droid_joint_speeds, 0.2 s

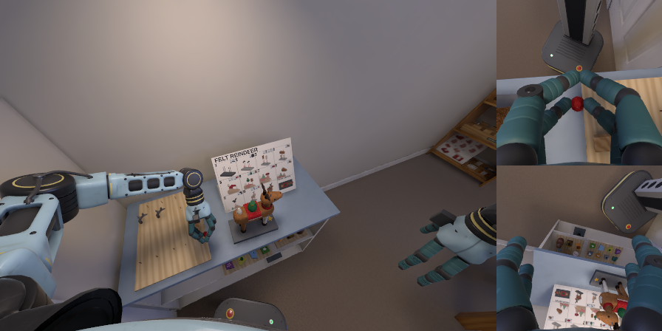R joints 121 108 -115 136 -92 100 75, 302 -381 378, 0 0 -100, -71 71 1, 112, tips 19 -66 131, 19 66 131, -19 66 131, -19 -66 131. L joints 68 53 -101 97 106 -78 -27, 326 199 189, -52 -23 -82, -42 91 1, 0, tips 19 7 131, 19 -6 131, -19 -16 131, -19 13 132. Torso joints 859. Base. Camera 131 11 799, 67 10 -73, 14 -99 0

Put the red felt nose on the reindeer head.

[0.00, 0.00, 0.00, 0.00, 0.00, 0.01, 0.00, 0.00, 0.000, 0.000, 0.000, 0.000, 0.000, 0.000, 0.000, 0.000, 0.000, 0.000, 0.000, 0.000, 0.14, -0.13, 0.20, 0.06, 0.23, 0.30, 1.01, 1.00, 0.000, 0.000, 0.000, 0.000, 0.000, 0.000, 0.000, 0.000, 0.000, 0.000, 0.000, 0.000, -0.001, 0.000, 0.000, 0.00]
